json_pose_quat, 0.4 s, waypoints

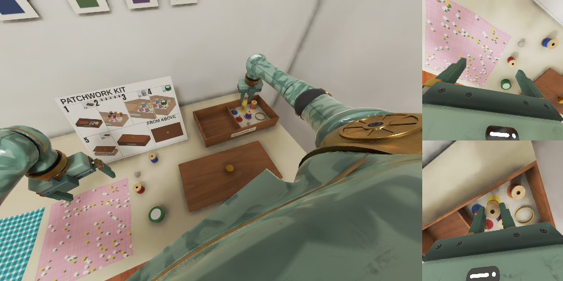R 525 -567 93, 14 -10 -98, -51 -86 1, 31. L 452 174 158, 0 0 -100, 0 -100 0, 110. Base. Head -36 54. Camera 123 -43 590, 47 -34 -81, -59 -81 0
{"right": {"position": [0.525, -0.567, 0.093], "rotation": [0.027, 0.960, -0.266, 0.083], "gripper": 0.031}, "left": {"position": [0.452, 0.174, 0.158], "rotation": [0.002, -1.000, 0.000, 0.001], "gripper": 0.110}, "base": [0.000, 0.000, 0.000], "head": [-0.627, 0.951]}

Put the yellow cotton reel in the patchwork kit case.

{"right": {"position": [0.524, -0.565, 0.061], "rotation": [0.027, 0.960, -0.266, 0.084], "gripper": 0.024}}
